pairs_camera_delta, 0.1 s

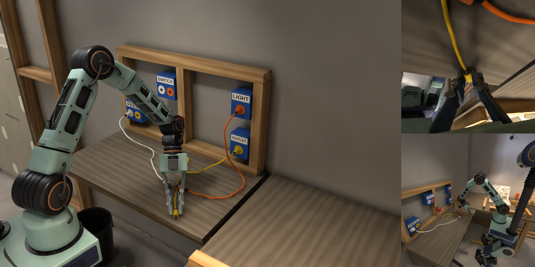R -84 251 1162, 5 99 -10, 100 -5 5, 17. Camera 776, -1 -89 -45

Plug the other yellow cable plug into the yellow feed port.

position x=+0 y=-1 z=+0 rotation rx=+0.0 ry=-0.2 rz=-0.1 grip=-17
